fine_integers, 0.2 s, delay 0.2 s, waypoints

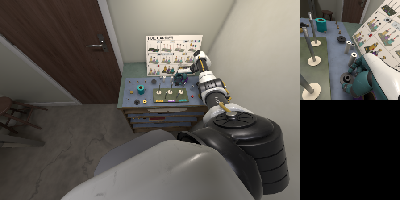R 463 -473 34, -20 33 -92, 85 52 0, 17, tips 15 24 124, 15 69 125, 6 43 74, -10 40 66, -22 39 59. Base. Camera 59 -35 672, 47 -22 -86, -42 -91 0
46295,-47312,3415,-13629,-24330,-2709,1737,1534,2385,12440,1530,6932,12547,603,4311,7423,-986,4038,6590,-2169,3918,5912,0,0,0

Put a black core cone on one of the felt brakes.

46173,-47348,3402,-13682,-24241,-2766,1063,1540,3189,12409,1534,6323,12519,572,4316,7373,-992,3960,6579,-2151,3909,5910,12,40,10
